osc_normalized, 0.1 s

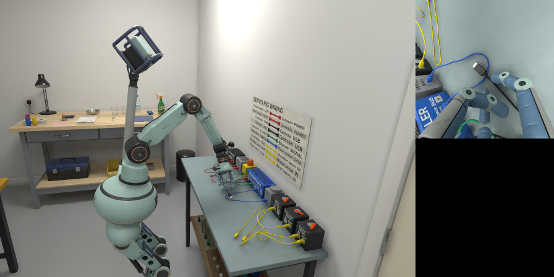R 476 -56 37, 4 -60 -80, -3 80 -60, 31, tips 0 29 102, 19 10 146, -18 10 147. Base. Camera -7 -1339 795, 25 92 -32, 97 -25 3

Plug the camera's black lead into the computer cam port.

[0.003, -0.087, -0.003, -0.003, -0.065, -0.012, 0.55, 0.000, 0.000, 0.000, 0.000, 0.000, 0.000, 0.000, 0.000, 0.000, 0.000, 0.000, 0.000]
